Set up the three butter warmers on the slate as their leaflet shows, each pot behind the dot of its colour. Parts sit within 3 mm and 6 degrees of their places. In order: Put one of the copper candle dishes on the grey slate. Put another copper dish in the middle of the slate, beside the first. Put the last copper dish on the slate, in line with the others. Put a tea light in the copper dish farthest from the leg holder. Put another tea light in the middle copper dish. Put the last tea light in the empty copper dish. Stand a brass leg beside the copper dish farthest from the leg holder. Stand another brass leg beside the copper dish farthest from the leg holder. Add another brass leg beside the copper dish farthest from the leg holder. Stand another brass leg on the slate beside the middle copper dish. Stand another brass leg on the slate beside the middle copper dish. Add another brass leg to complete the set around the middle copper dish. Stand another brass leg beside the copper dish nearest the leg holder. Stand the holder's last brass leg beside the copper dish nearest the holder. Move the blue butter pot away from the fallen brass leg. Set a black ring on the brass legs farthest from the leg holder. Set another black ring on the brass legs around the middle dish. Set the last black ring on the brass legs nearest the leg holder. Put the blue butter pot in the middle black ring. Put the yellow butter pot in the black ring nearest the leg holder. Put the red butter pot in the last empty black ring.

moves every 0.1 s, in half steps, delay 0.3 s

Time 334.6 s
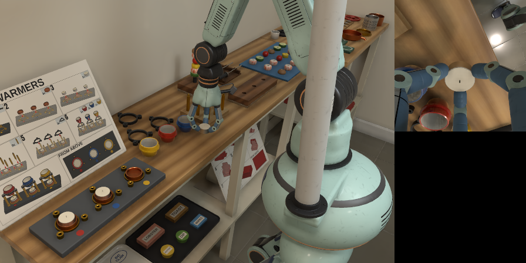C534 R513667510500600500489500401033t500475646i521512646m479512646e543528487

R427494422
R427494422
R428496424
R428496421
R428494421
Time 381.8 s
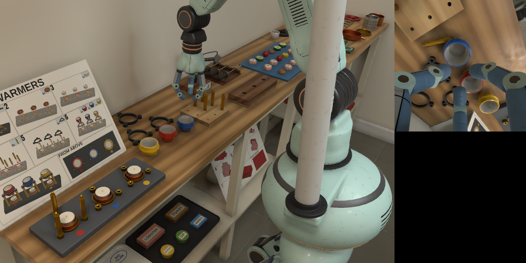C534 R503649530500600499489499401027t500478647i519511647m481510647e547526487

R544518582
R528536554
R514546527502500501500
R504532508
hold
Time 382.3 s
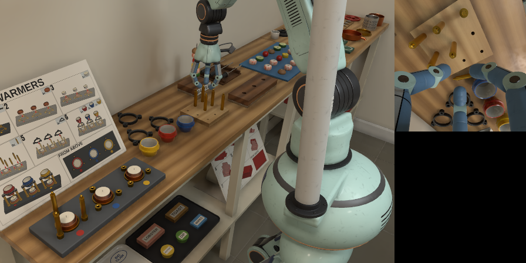C534 R517652553500600499489499401027t500478647i519511647m481510647e550530499

hold
hold
R497516500
R496532502
R497540500
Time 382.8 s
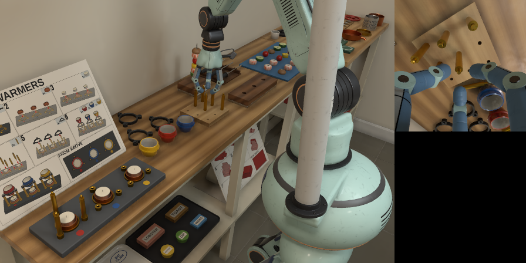C534 R518658555500600499489499401027t500478647i519511647m481510647e548533503

R500534500
R500522500
hold
hold
hold
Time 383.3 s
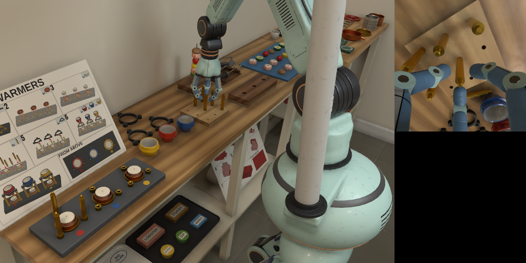C534 R517666555500600499489499401027t500478647i519511647m481510647e546537507

Rt500506500i491495500m505498500
hold
Rt500506500i495497500m505498500
Rt500506500i497498500m505497500
Rt500503500i499499500m503498500
Rt500504498i493496497m505497497
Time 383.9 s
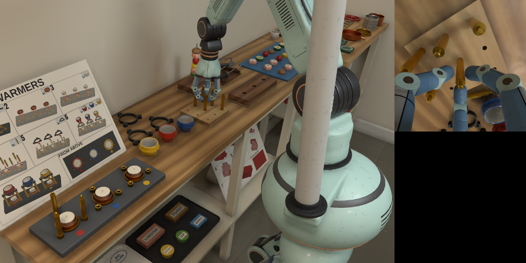C534 R517666555499600500489499401016t500483647i512507647m485509647e545537507

R500494500t500507496i489493494m509495495
R500484500t500506497i491495495m507496496
R501472498t500507497i491495495m508496496
R500460497i490494495m509495496
R490448481t500508496i489494494m510495495
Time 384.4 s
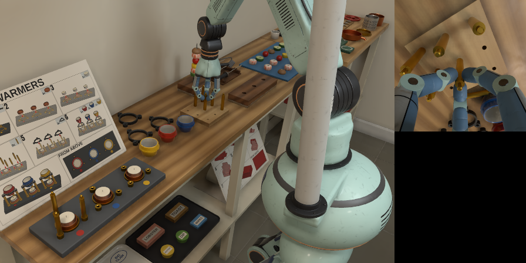C534 R517665555500600499489499401008t500488646i509505646m489506646e546537507

R476440457t500509496i488493493m511494494
R465450433m512493493
R454472417
R451492408t500508496m510494494
R450500406498500499500t500507496i490494494m509495495
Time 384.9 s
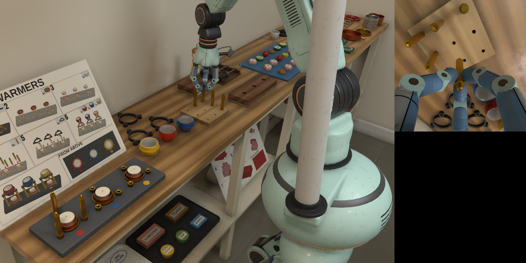C534 R514652549499600500489500401007t500488646i509505646m489506646e549531499

R452500407
R451500408t500506497i491494495m508495496
R450500406t500507496i490494494m509495495
R450500406t500508496i489493493m510494494
R450500406
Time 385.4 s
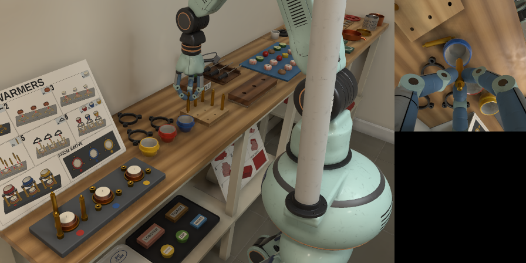C534 R500650524500600500489500401007t500488646i509505646m489506646e546526487

R451500408t500509496i488493493m511494494
R450500406t500510495i487493492m512494493
R450500406
R450502406
R449502407500500500500
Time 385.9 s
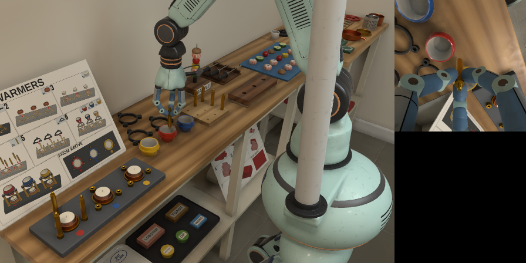C534 R486650499500600500489500401007t500488646i509505646m489506646e542525477

R449500407
R450500406t500509496i488492493
R450500406
R450500406
R451502408m511494494
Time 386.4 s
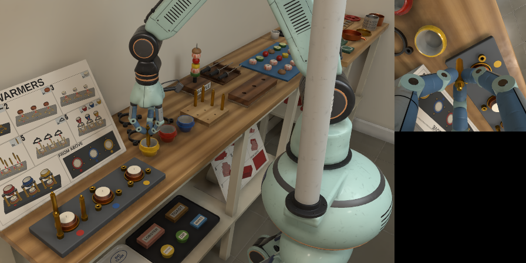C534 R472651474500600501489501401007t500488646i509505646m489506646e535527469

R450502406t500508496i489493494m510495495
R450500406i490494494m509495495
R450500406t500507496i491494494
R452506410t499506497i491494495m508496496
R454516414i492494495
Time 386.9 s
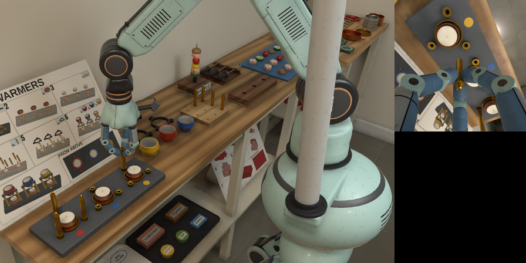C534 R458651448500600501489501401007t500488646i509505647m489506646e525533459

R465528435t499508496i491494494m509495495
R481544464i490494494
R494540488t499508496
R498520499t499508496m510495495
hold
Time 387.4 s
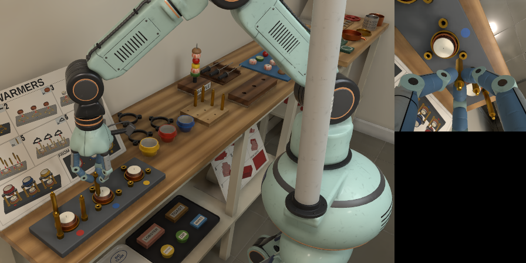C534 R446655427500600500489501401007t500488646i509505646m489506646e515543447

hold
R501506498
R503512497
R504516498
R503516500
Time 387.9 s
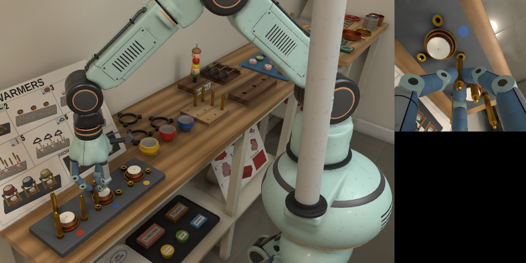C534 R446660426500600500489500401007t500488646i509505646m489506646e513545446

R500512500
hold
hold
hold
Rt500504498i495496497m505497497
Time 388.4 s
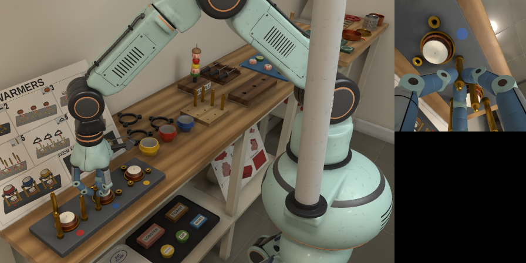C534 R446663426500600500489500401007t500488646i509505646m489506646e511547446

Rt500499500i499500500m501500500
Rt500498500i502501500m498501500
Rt500496500i504502500m496502500
Rt500492500i509506500m493505500
hold
Rt500496500
Ri502501500m499501500
R500490500
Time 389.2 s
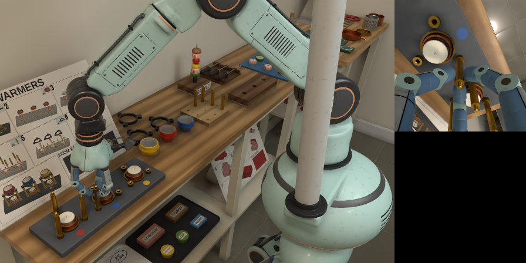C534 R446663426500600500489500401017t500483646i513507647m485508646e511547446

R500474500
R504458508
R509446520
R519450544
R532470575
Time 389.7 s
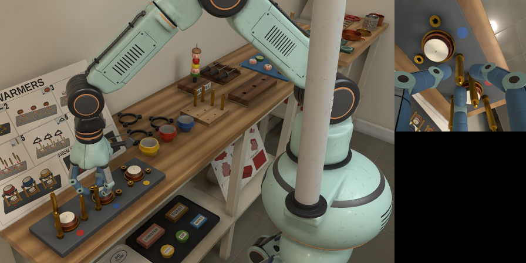C534 R446661426499600500489500401027t500479646i518511647m481511646e512546446

R543488597
R545496603
R545498603
R543498602
R543498602
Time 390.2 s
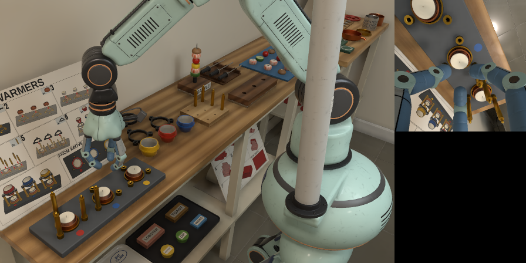C534 R453651441499600500489500401027t500479646i518511647m481511646e521536454

R543498602
R543498602
R543498602
R544498601
R544498601
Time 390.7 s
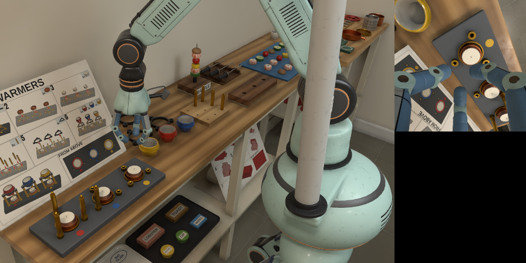C534 R466650469499600499489499401027t500479646i518511647m481511646e530530466

R543498602
R543498602
R543498602
R543498602500500500500
R543500602
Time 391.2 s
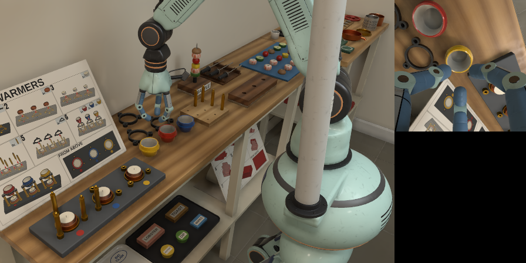C534 R478650496500600499489499401027t500479646i518511647m481511646e537527476

R543500602
R543498602
R543498602
R543500602
R543500602
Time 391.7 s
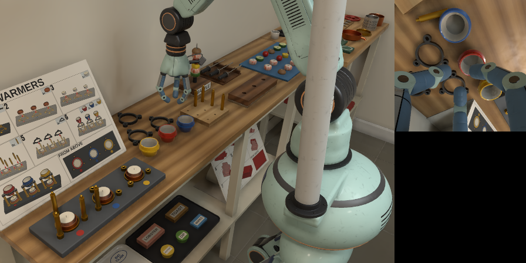C534 R491650524499600499489499401027t500479646i518511647m481511646e542528487

R543502599
R542512594
R532526575
R519544544
R507542516
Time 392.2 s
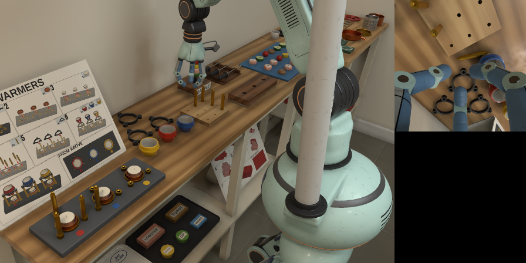C534 R504649551500600499489499401027t500479646i518511647m481511646e545532499

R500520503
hold
hold
R500500500
R500510500
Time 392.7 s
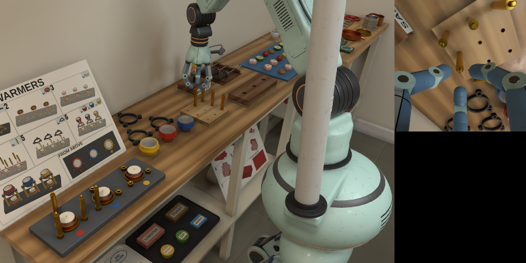C534 R509657562500600499489499401027t500479646i518511647m481511646e544538507

R500526500
R500538500
R500540500
R500530500
R500514500
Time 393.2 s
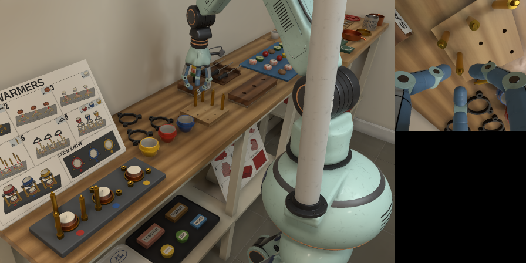C534 R508660562500600499489500401027t500479646i518511647m481511646e543539508

hold
hold
Rt500505500i495497500m505497500
Rt500510500m509495500
Rt500505500i495497500m504498500
Rt500505500i495497500m505497500
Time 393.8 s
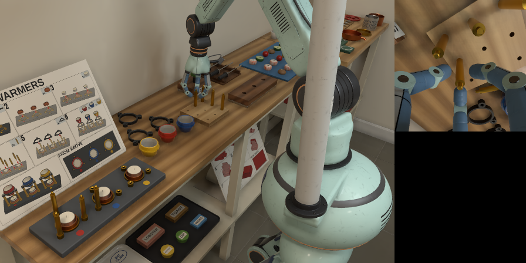C534 R508666562500600499489499401027t500479646i518511647m481511646e541543511

Rt500502499i496498498m503498498
Rt500506497i493496496m508496496
Rt500502499i497498498m503498498
Rt500505498i493496497m507496497
Rt500509496i488493494m512493494
